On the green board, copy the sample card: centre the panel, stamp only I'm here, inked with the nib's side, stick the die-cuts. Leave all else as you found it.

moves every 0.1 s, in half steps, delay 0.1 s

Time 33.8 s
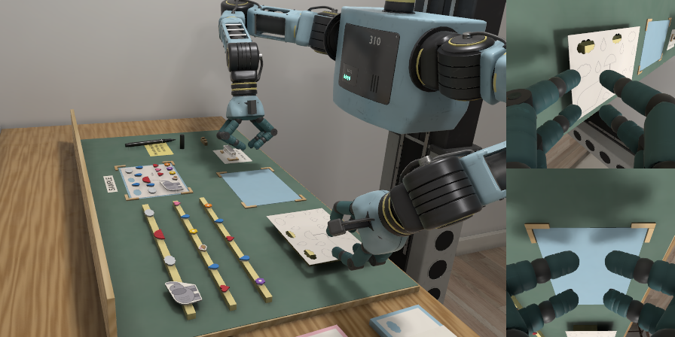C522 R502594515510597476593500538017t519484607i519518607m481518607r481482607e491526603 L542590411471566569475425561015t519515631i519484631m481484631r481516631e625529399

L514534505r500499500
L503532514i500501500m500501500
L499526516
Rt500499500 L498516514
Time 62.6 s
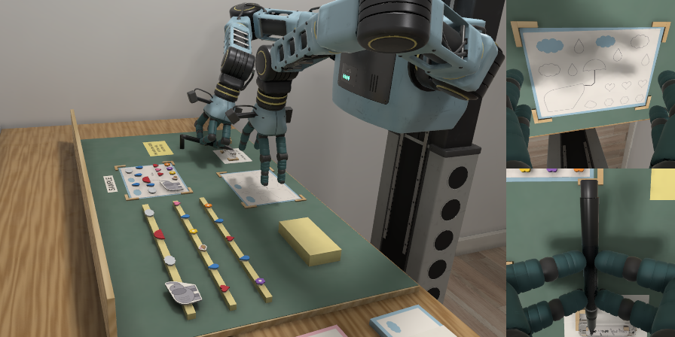C522 R477599532468594487462500592005t519489608i519511608m481511607r481490607e498529614 L510589490492598520463479590112t519566631i519434631m481434631r481566631e549506417

R505494491
R504488496
R503480494
R500476492
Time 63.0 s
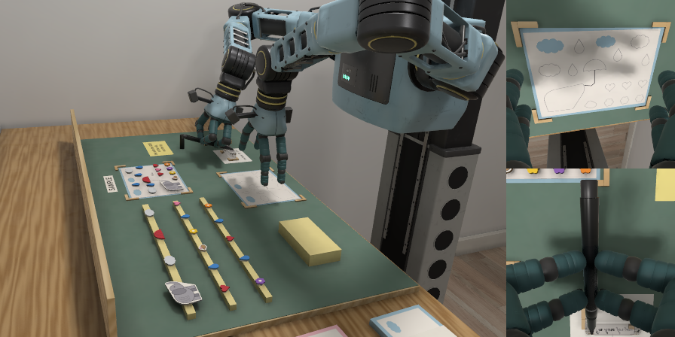C522 R477597531468594487462500592005t519489608i519511608m481511607r481490607e497529612 L510589490492598520463479590112t519566631i519434631m481434631r481566631e549506417

R500480492t500505497i500492494m500493496r500506496
hold
hold
hold
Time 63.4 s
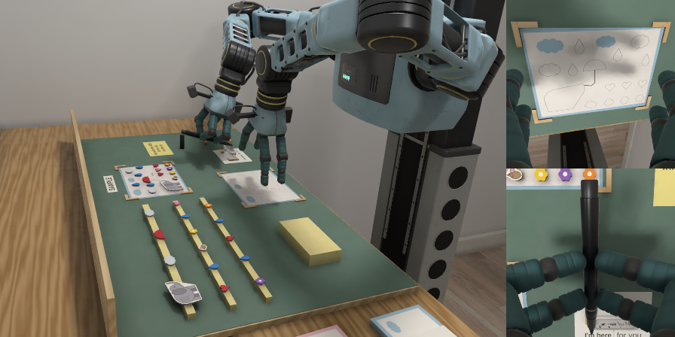C522 R477595530468594487462500592005t519490608i519511608m481511608r481490608e497528612 L510589490492598520463479590112t519566631i519434631m481434631r481566631e549506417

hold
R503508506e501494501
R506516511e504500504
R506518511
R505516510
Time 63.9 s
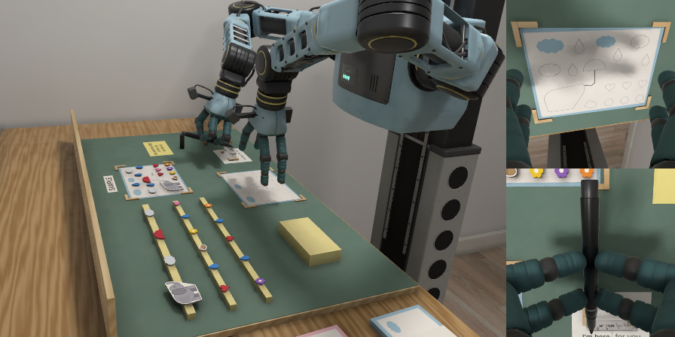C522 R477597531468594487462500592005t519490608i519511608m481511608r481490608e497527612 L510589490492598520463479590112t519566631i519434631m481434631r481566631e549506417

R503512506
R503508503
R503504500
hold
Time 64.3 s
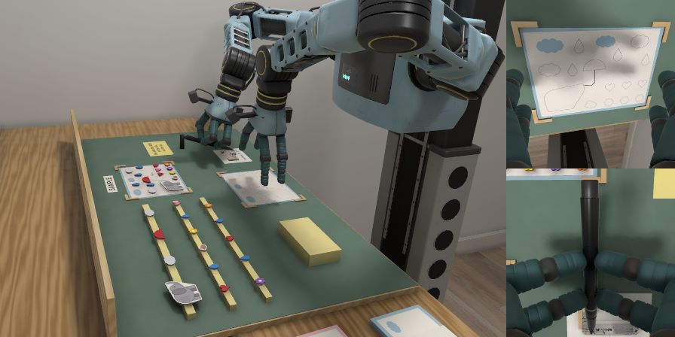C522 R477599532468594487462500592005t519490608i519511608m481511608r481490608e498528613 L510589490492598520463479590112t519566631i519434631m481434631r481566631e549506417

hold
hold
R501500501
R499500504
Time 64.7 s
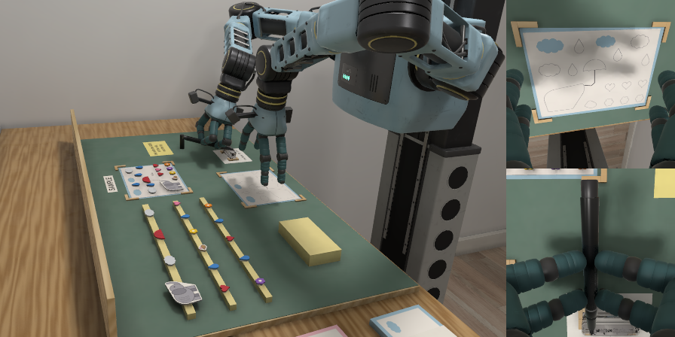C522 R477599532469594487462500592005t519490608i519511608m481511608r481490608e498528613 L510589490492598520463479590112t519566631i519434631m481434631r481566631e549506417

R499500507
R497500509
R497498509
R497498509
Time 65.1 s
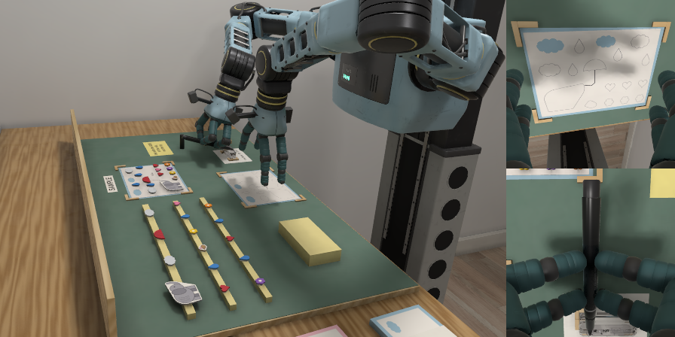C522 R477599533469594487462500593005t519490608i519511608m481510607r481489608e499529614 L510589490492598520463479590112t519566631i519434631m481434631r481566631e549506417

R499498510
R499500510
R499500510
R497500509
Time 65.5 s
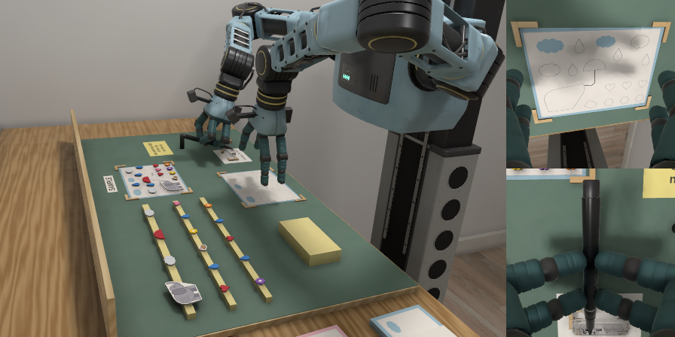C522 R476599535468594487462500593005t519490608i519511608m481510607r481489608e500529616 L510589490492598520463479590112t519566631i519434631m481434631r481566631e549506417

R497500506
R497500503
R499498499
R500498494
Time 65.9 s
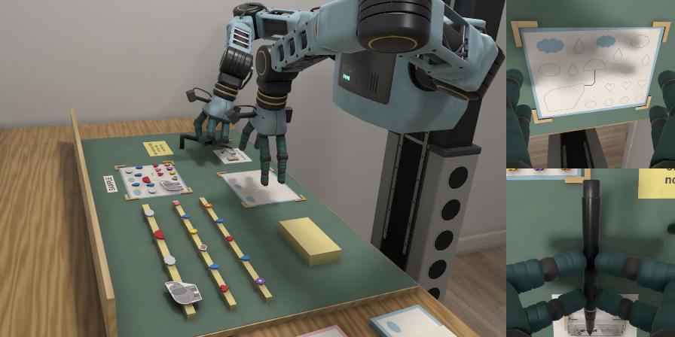C522 R476599536469594487462500593005t519490608i519511608m481510607r481489608e501529617 L510589490492598520463479590112t519566631i519434631m481434631r481566631e549506417

R503498491
R505500491
R507500490
R507500490
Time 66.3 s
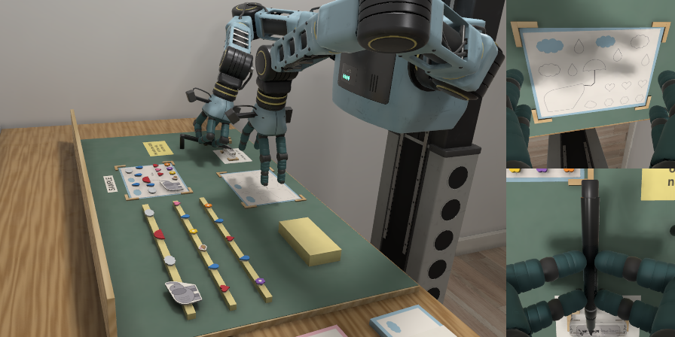C522 R476599535468594487462500593005t519490608i519511608m481510608r481489608e500529616 L510589490492598520463479590112t519566631i519434631m481434631r481566631e549506417

R505498489
R505498489
R507500490
R507500490
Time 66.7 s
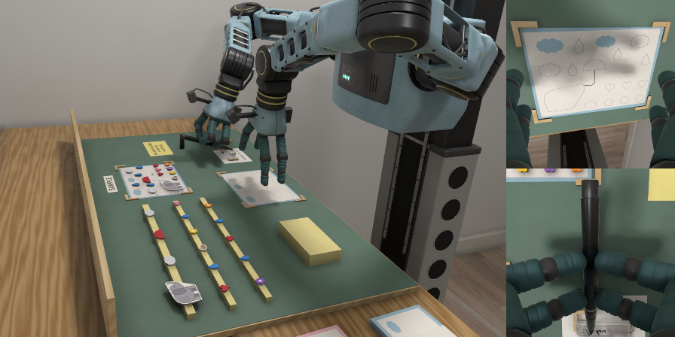C522 R476599533468594487462500592005t519490608i519511608m481510608r481489608e498529614 L510589490492598520463479590112t519566631i519434631m481434631r481566631e549506417

R507500490
R505498491
R504494493
R504488496
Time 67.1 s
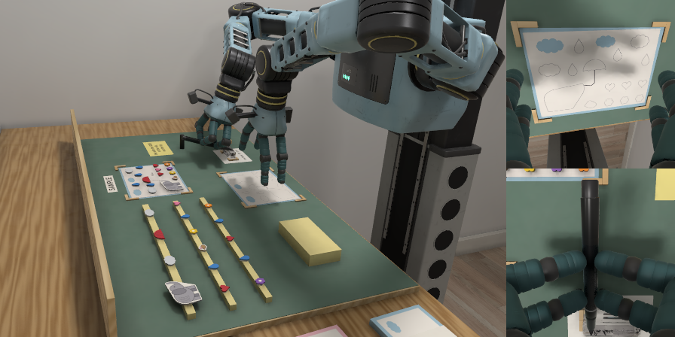C522 R477599531469594487462500592005t519490608i519511608m481510608r481489608e497529613 L510589490492598520463479590112t519566631i519434631m481434631r481566631e549506417

R501480493
R500474492
R500478492
hold
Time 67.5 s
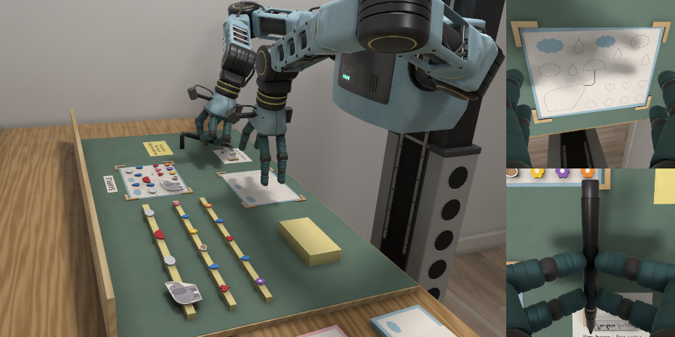C522 R477596530468594487462500592005t519490608i519511608m481510608r481489608e497528612 L510589490492598520463479590112t519566631i519434631m481434631r481566631e549506417

hold
hold
R501478501
R494460506501500499500
R464460526505498491500
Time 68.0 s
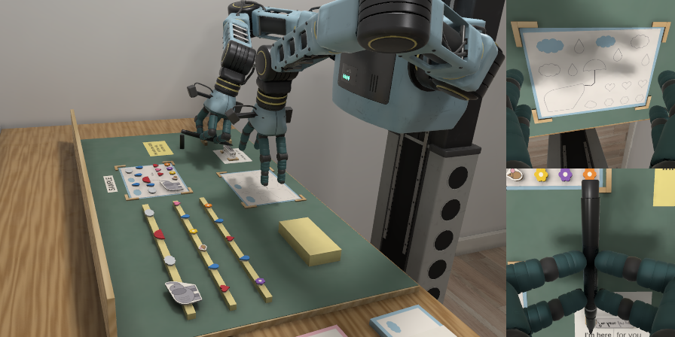C522 R477594530468594487462500592005t519490608i519511608m481510608r481489608e497527612 L510589490492598520463479590112t519566631i519434631m481434631r481566631e549506417

R426474552509494484500
R396494572512492476500
R382506584513490474500e506494506
R376514587513490471500
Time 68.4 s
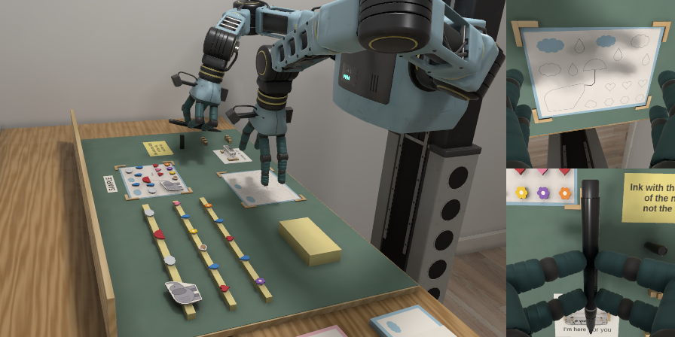C522 R464590539479597491459499591005t519490608i519511608m481510608r481489608e500526616 L510589490492598520463479590112t519566631i519434631m481434631r481566631e549506417

R376518587513490474500
R389530579512490476500
R406546568511492480500
R439568547508494486500
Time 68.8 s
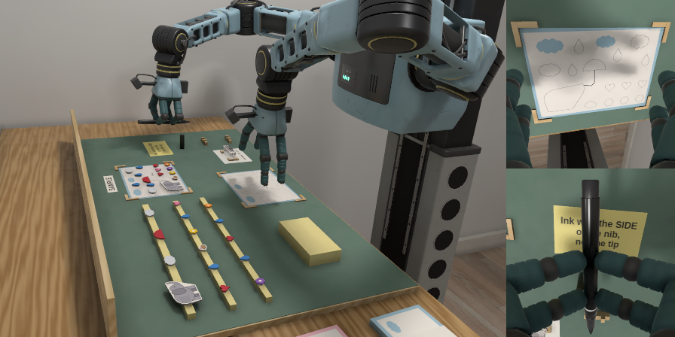C522 R446593552494600496454500589005t519490608i519511608m481510608r481489608e497526612 L510589490492598520463479590112t519566631i519434631m481434631r481566631e549506417

R470582523
R492574509t500505496m500494497
R501552501
R504526498
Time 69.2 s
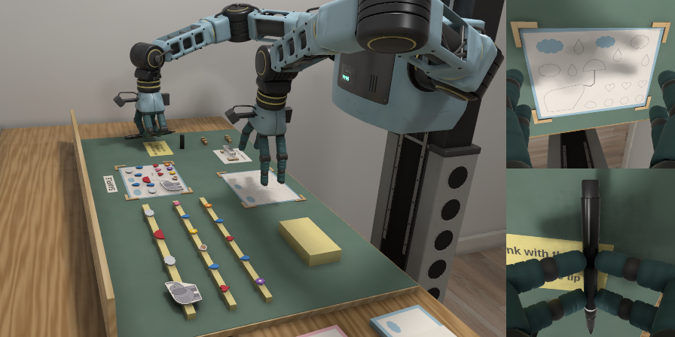C522 R437607558502600500452501587005t519490608i519511608m481511608r481489608e493530606 L510589490492598520463479590112t519566631i519434631m481434631r481566631e549506417

R504510498
hold
hold
hold
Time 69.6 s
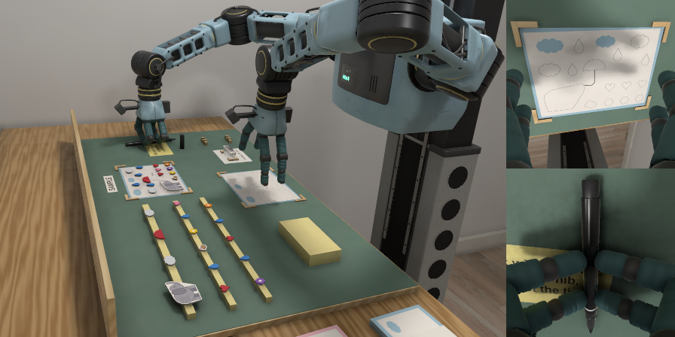C522 R438609558501600500452501587005t519490608i519511608m481511608r481489608e493531606 L510589490492598520463479590112t519566631i519434631m481434631r481566631e549506417

hold
R501498499
Rt500502498i500496497m500497498r500503498
Rt500500501i500499500m500500499r500500499
Rt500498500i500502500m500502500r500498500
Rt500496500i500504500m500504500r500496500
Rt500493500i500507500m500507500r500493500
Rt500493500i500508500m500507500r500493500
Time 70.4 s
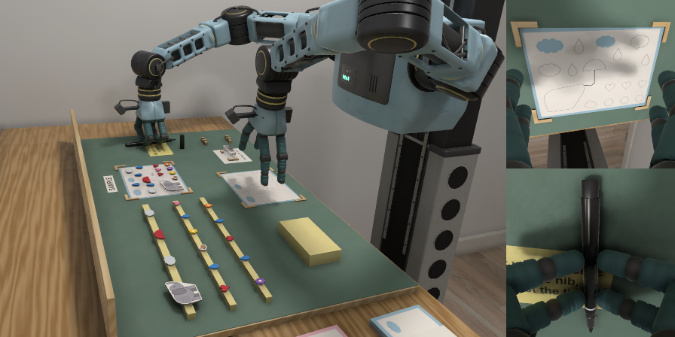C522 R438609558501600500452500587009t519487608i519513608m481513608r481487608e493531606 L510589490492598520463479590112t519566631i519434631m481434631r481566631e549506417

Rt500495501i500505501r500495501
Rm500502501r500498501
R503486500
R503466500
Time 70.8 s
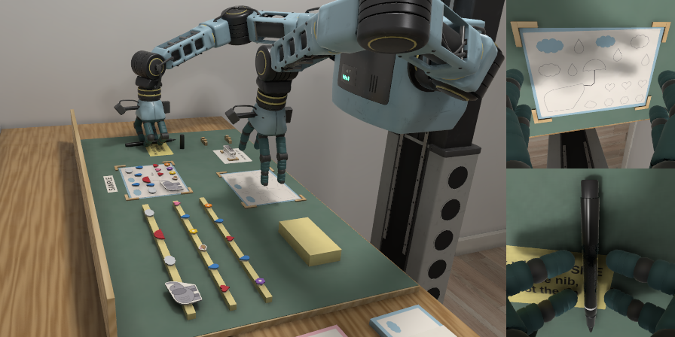C522 R438609558501600500452500587022t519481609i519519609m481519609r481481609e493531606 L510589490492598520463479590112t519566631i519434631m481434631r481566631e549506417

R504434498
R506400497e509466511
R531394491e515462519
R569416480
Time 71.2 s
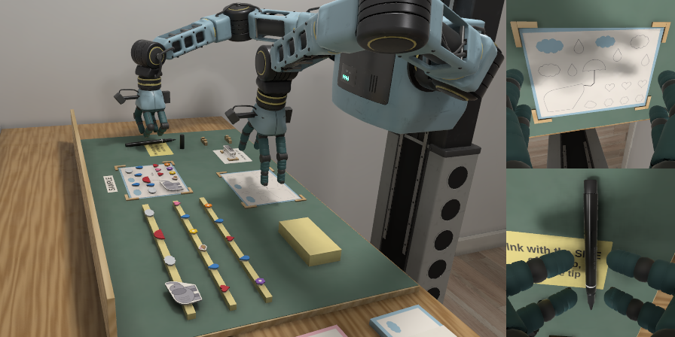C522 R438600558500600500452500588022t519481609i519519609m481519609r481481609e494528608 L510589490492598520463479590112t519566631i519434631m481434631r481566631e549506417

R593448475
R591474476
R566488483
R538496489
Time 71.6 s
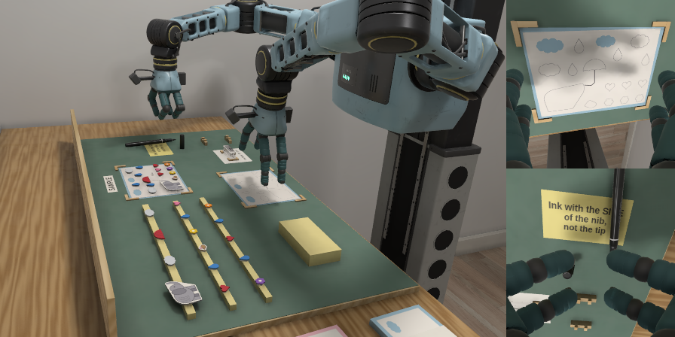C522 R452588554499600500452500587022t519481609i519519609m481519609r481481609e499524615 L510589490492598520463479590112t519566631i519434631m481434631r481566631e549506417

hold
hold
R503498500500500500500
R503498500
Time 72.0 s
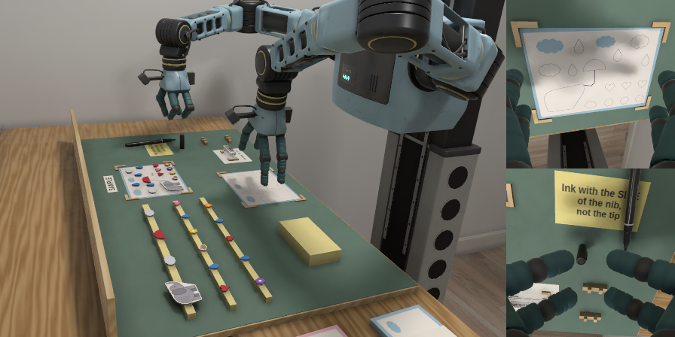C522 R454588553500600500452500587022t519481609i519519609m481519609r481481609e500524615 L510589490492598520463479590112t519566631i519434631m481434631r481566631e549506417

Rt500499503i500502503m500502503r500498503
Rt500489513i500511513m500512513r500489513
Rt500474521i500528521m500529521r500471521
Rt500463519i500540519m500540519r500460519
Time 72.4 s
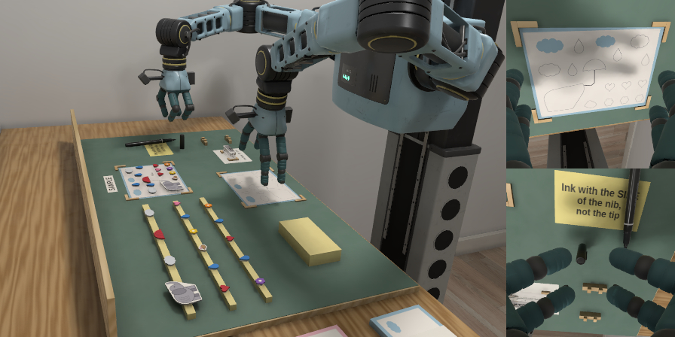C522 R454588554500600500452500588042t519470621i519528620m481529620r481472620e500524615 L510589490492598520463479590112t519566631i519434631m481434631r481566631e549506417

Rt500464510i500536511m500536511r500464511
Ri500522504m500522504r500478504
Rt500489499i500512500m500512500r500488500
hold
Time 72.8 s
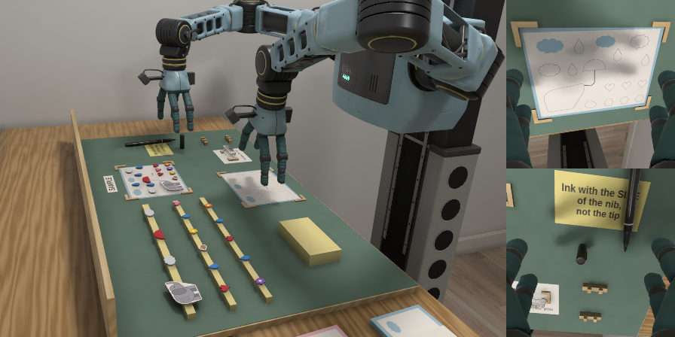C522 R454588554500600500452500587110t519436631i519562632m481562632r481438631e500524615 L510589490492598520463479590112t519566631i519434631m481434631r481566631e549506417

hold
R510498495500510500500t500512500i500489500m500489500r500511500 L499496499507500504500t500488500i500512500m500512500r500488500
R521496492497522500500m500488500 L497492497516500507500
R536494485494542497500t500512500r500511500 L494490494526500511500t500489500r500489500
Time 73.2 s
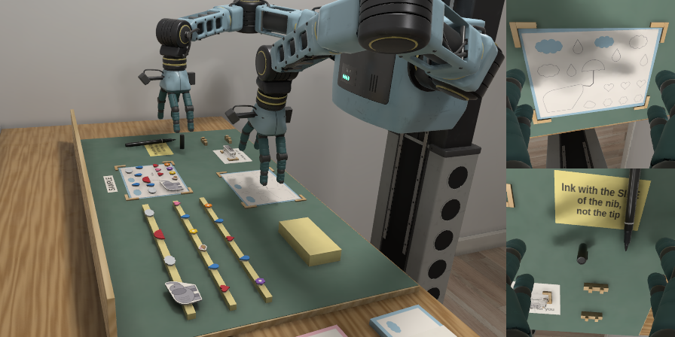C522 R455588553500600500454500589105t519440632i519561632m481561632r481439632e500524615 L509589490491597522463477590106t519560632i519438632m481438632r481561632e549506417

R549492480491560495500t500511499i500490499m500491499r500510499 L491488495531500513500t500489499i500509499m500510499r500490499
R559492479491572492500t500511499i500490499m500490499r500510499 L491486495536500515500t500488500i500510500m500510500r500489500
R562492479490576490500t500512500i500489500m500490500r500511500 L489486495537500516500t500488500i500510500m500511500r500489500e548536452
R563492477491578489500t500513500i500489500m500489500r500511500 L490486496537500516500t500488500i500511500m500511500r500488500
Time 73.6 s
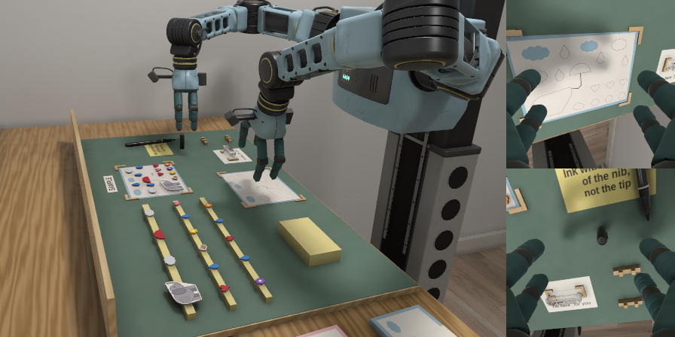C522 R464587550502600494494507600075t519456631i519547631m481548631r481453631e503525618 L507586490483589542466455583076t519544631i519452632m481452631r481547631e558513407

R563492477493578487500t500513500i500488500m500488500r500512500 L490486496537500516500t500488500i500510500m500511500r500489500
R563492477493578487500t500512500i500489500m500489500r500512500 L490486496537500516500t500488500i500510500m500511500r500489500
R563494477493576485500t500512500i500488500m500489500r500512500 L489488495539500515500t500488500i500511500m500511500r500488500
R563492477493576485500t500507500i500488500m500488500r500512500 L489488495537500516500t500489500i500511500m500512500r500488500
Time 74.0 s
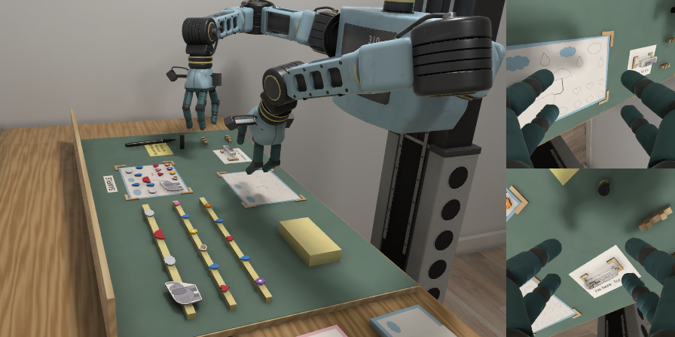C522 R475585545505599487540510591048t519471631i519535631m481535631r481466631e506526621 L505583489475576560471435570051t519530631i519463632m481464632r481535631e566520400

R562492479492576482500t500505500i500488500m500488500r500511500 L489488495537500516500t500495500i500512500m500512500r500488500
R562492479494576480500t500503500i500495500m500494500r500505500e514498511 L489488497537500516500t500496500i500511500m500505500r500495500
R560494480495576479500i500495500m500494500r500505500e512496508 L489488497537500516500i500506500m500506500r500495500
R552498480497572480500t500504499i500494498m500494498r500506498 L487488496537500516500t500498500i500503499m500504499r500497499
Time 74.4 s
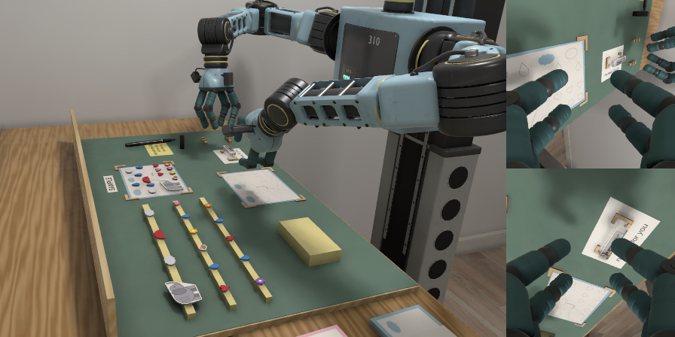C522 R486584541508598480577507564033t519476631i519525631m481526632r481475631e508526624 L502581489470558575478419554032t519524631i519475632m481473632r481525631e573531396

R542506485497564480500t500501500i500498499m500498499r500501499 L489488495537500516500t500494499i500507498m500510498r500491498
R534522488497542486500i500499500m500499500r500501500 L489488495539500515500t499500500i500501500m500502500r500499500
R525538491498522493500 L489488497537500516500t500501500
R515546495 L487488499537498516500
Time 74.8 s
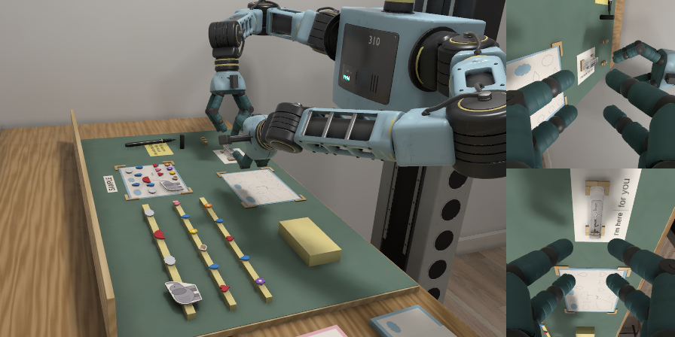C522 R492587539510597476592500538030t519477631i519523631m481523631r481477631e510527625 L500579489465537586486407534028t518522631i519478631m481479631r481521631e579543396

R508544500 L489488500537498516500i500499500m500498500
R504530501 L487488499537500516500
L489488497537500516500
L490490499536500515500
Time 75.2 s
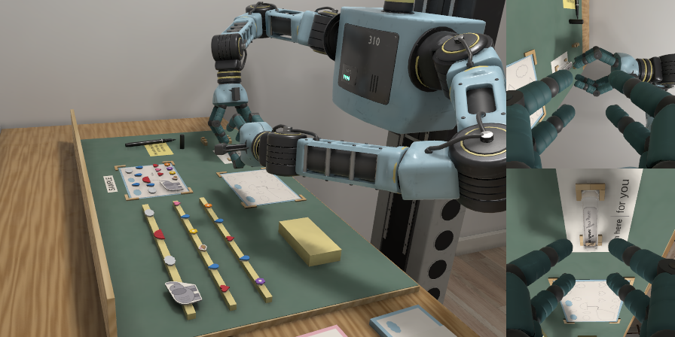C522 R493593539510597476593500538030t519477631i519523631m481523631r481477631e509529624 L498576489463517591493402516030t519523631i519477631m481477631r481523631e581552398

L493492499530498512500
L496494499
hold
L501498501503500503500
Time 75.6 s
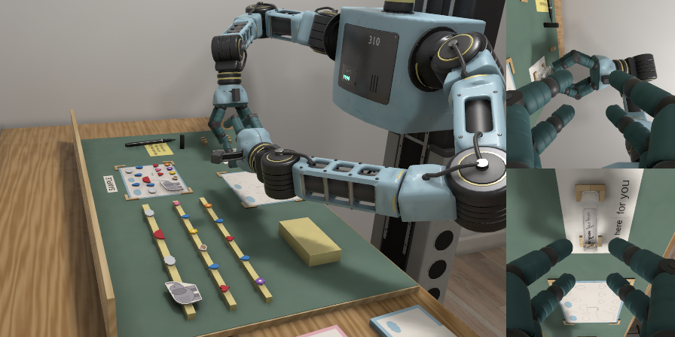C522 R493593539510597476593500538030t519477631i519523631m481523631r481477631e509529624 L496575488462501592500400500030t519523631i519477631m481477631r481523631e583562401

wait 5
L501498501
hold
hold
hold
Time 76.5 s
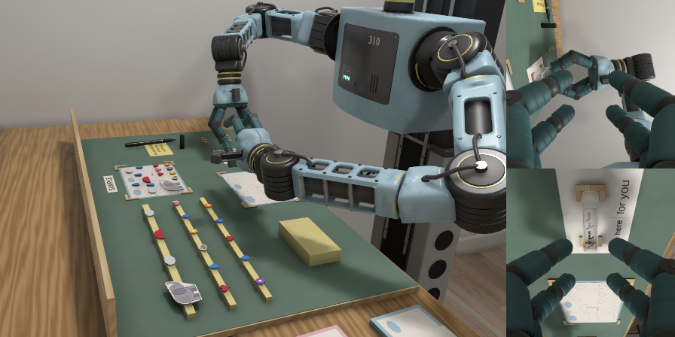C522 R493593539510597476593500538030t519477631i519523631m481523631r481477631e509529624 L496575488462500592500400500030t519523631i519477631m481477631r481523631e583562402

R503508500
R503518500
R503530500
R503536500
R503534500
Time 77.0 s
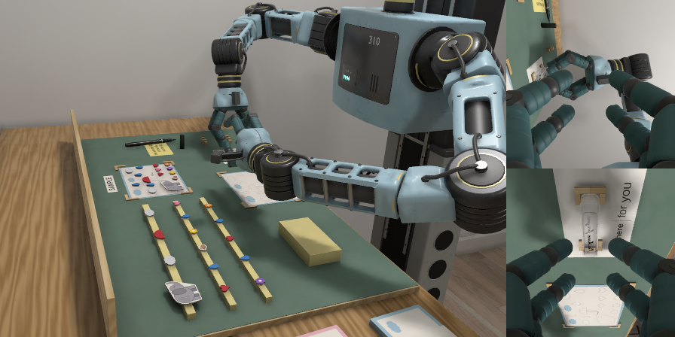C522 R493597539510597476593500538030t519477631i519523631m481523631r481477631e508530624 L496575488462500592500400500030t519523631i519477631m481477631r481523631e583562402

R503528500
R503518500
hold
hold
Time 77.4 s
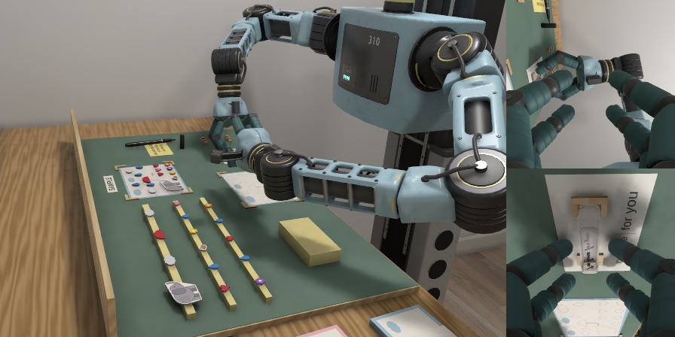C522 R493602539510597476593500538030t519477631i519523631m481523631r481477631e508530623 L496575488462500592500400500030t519523631i519477631m481477631r481523631e583562402

hold
Rt500505500i500495500m500495500r500505500
hold
Ri500495500m500495500r500505500
Rt500505500i500495500m500495500r500505500
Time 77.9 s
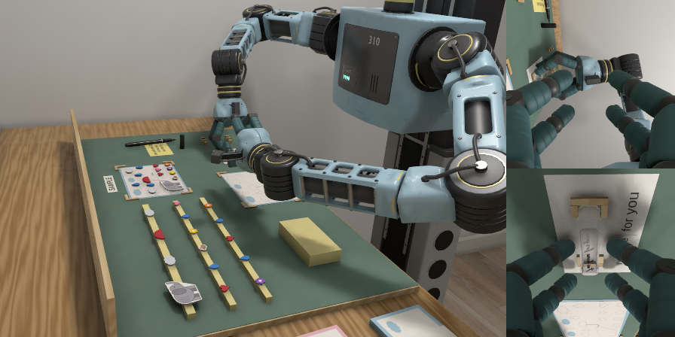C522 R493602539510597476593500538024t519480631i519520631m481520631r481480631e508530623 L496575488462500592500400500030t519523631i519477631m481477631r481523631e583562402

Rt500505500i500495500m500495500r500505500
Ri500495500m500495500r500505500
Rt500505500i500495500m500495500r500505500
Rt500505500i500495500m500495500r500505500
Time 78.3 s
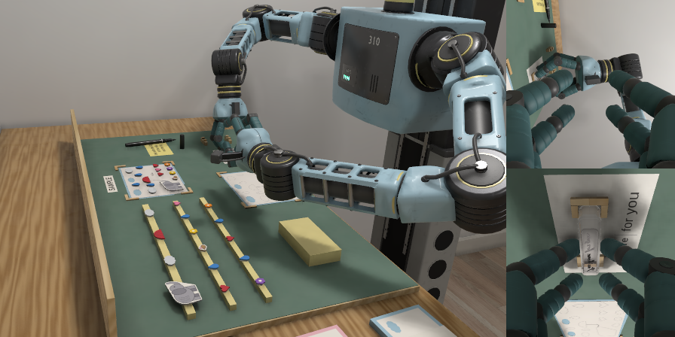C522 R493602539510597476593500538013t519486631i519515631m481515631r481485631e508530623 L496575488462500592500400500030t519523631i519477631m481477631r481523631e583562402

Rt500499500i500499500m500495500r500505500
Rt500499500m500495500r500505500
Rm500495500r500505500
Rm500495500r500505500
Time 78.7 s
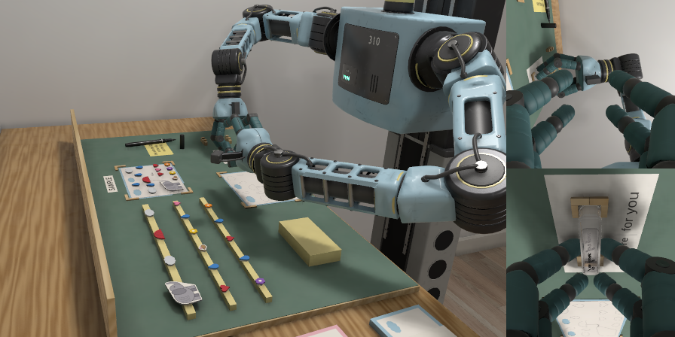C522 R493602539510597476593500538012t519486631i519514632m481509631r481491631e508530623 L496575488462500592500400500030t519523631i519477631m481477631r481523631e583562402

Rt500504498i500495498m500497498r500503498
Rt500506498i500491497m500494497r500505497
R503496500t500504499i500494498m500497498r500503498
R503482500i500493498m500496498
